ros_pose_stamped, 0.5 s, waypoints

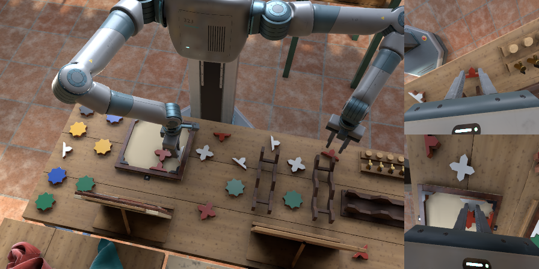R 427 -66 56, 0 0 -100, 100 -5 0, 21. L 293 557 52, 0 0 -100, 34 94 0, 41. Base. Camera 1168 184 1429, -52 -10 -85, -17 98 -1
right_pose: {position: {x: 0.4267, y: -0.0660, z: 0.0559}, orientation: {x: -0.723, y: -0.691, z: 0.002, w: 0.001}}
right_gripper: {position: 0.0206}
left_pose: {position: {x: 0.2933, y: 0.5574, z: 0.0515}, orientation: {x: -0.171, y: -0.985, z: 0.001, w: 0.001}}
left_gripper: {position: 0.0412}
base: {forward: 0.0000, left: 0.0000, turn_left: 0.000}

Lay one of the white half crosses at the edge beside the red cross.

right_pose: {position: {x: 0.4261, y: -0.0658, z: 0.0307}, orientation: {x: -0.723, y: -0.691, z: 0.002, w: 0.001}}
right_gripper: {position: 0.0109}
left_pose: {position: {x: 0.2937, y: 0.5576, z: 0.0224}, orientation: {x: -0.172, y: -0.985, z: 0.001, w: 0.001}}
base: {forward: 0.0000, left: -0.0001, turn_left: 0.000}
